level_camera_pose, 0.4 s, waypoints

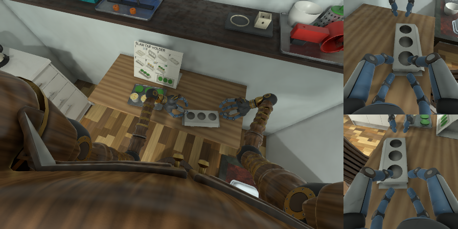R 385 878 443, -75 66 6, 51 52 68, 63, tips 0 -42 179, 40 0 179, 0 40 179, -40 0 179. L 87 884 459, 76 65 -4, 43 -55 -71, 59, tips 0 40 179, 39 0 179, 0 -39 179, -39 0 178. Camera 1821, 0 90 43, 100 0 0
R596719361425566506551552568063t500500500i500500500m500500500r500500500 L522721365576565496543445429059t500500500i500500500m500500500r500500500

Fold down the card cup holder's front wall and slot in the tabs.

R591713357438575524564530571084t500491500i511500500m500511500r489500500 L535717369571570493559435452064t500502500i503500500m500497500r497500500
